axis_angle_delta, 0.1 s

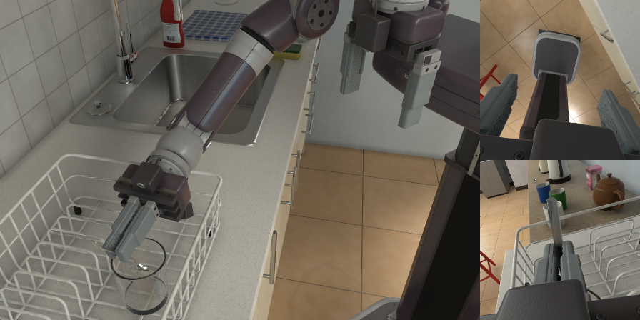R 698 -74 177, 78 59 -22, 60 -80 0, 8. L 351 14 338, 0 0 -100, 0 -100 0, 94. Camera 776 355 616, -43 -69 -59, -85 53 0

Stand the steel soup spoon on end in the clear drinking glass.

right position: 0.0 -0.1 -1.8; rotation: -0.02 1.00 0.00 0.1; gripper: 0.0
left position: 0.0 0.0 0.0
